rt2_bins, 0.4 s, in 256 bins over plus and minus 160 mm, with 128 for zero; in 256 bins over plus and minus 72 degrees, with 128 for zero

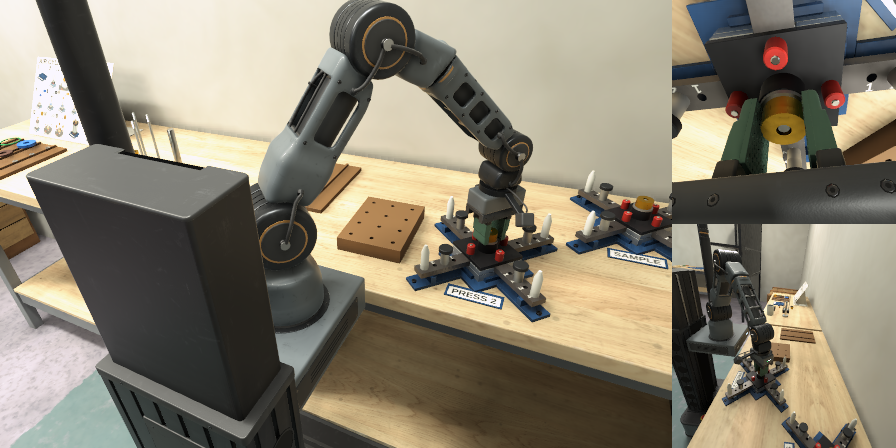R 375 -296 943, 1 1 -100, -75 66 0, 29. Base. Camera -430 -374 1465, 74 40 -54, 45 -89 -5

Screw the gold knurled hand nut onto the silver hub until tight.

0 128 128 128 128 128 128 131 128 128 128
